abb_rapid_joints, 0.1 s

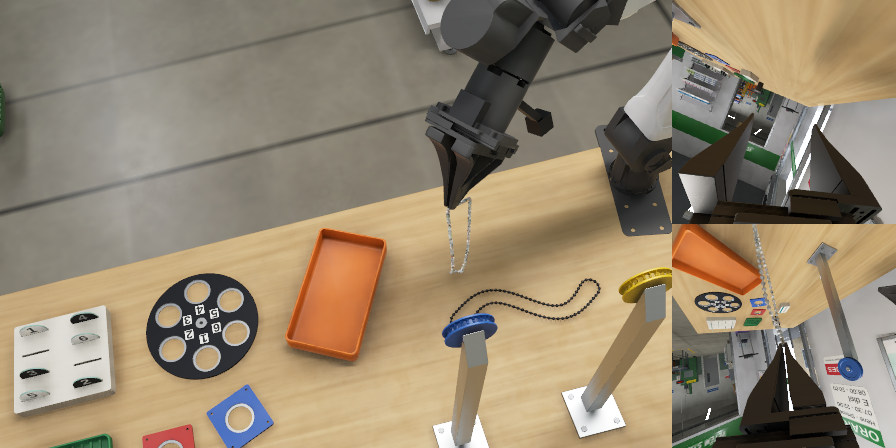R joints 21 -17 103 46 68 -15, 352 -132 1105, 51 60 -62, -73 68 4, 4. L joints -9 -75 164 26 80 9, 272 297 959, 91 -3 -41, -6 98 -21, 75. Camera 428 311 1805, 7 -51 -85, -99 3 -10
T_ROB_R: MoveAbsJ [20.9,-16.6,102.8,45.7,68.0,-15.3], vmax, fine, tool0;
T_ROB_R: g_MoveTo 3.7;
T_ROB_L: MoveAbsJ [-9.0,-74.7,163.7,25.8,80.0,8.7], vmax, fine, tool0;
T_ROB_L: g_MoveTo 75.0;

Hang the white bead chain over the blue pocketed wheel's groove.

T_ROB_R: MoveAbsJ [21.5,-10.3,92.8,47.2,63.4,-17.5], vmax, fine, tool0;
T_ROB_R: g_MoveTo 3.5;
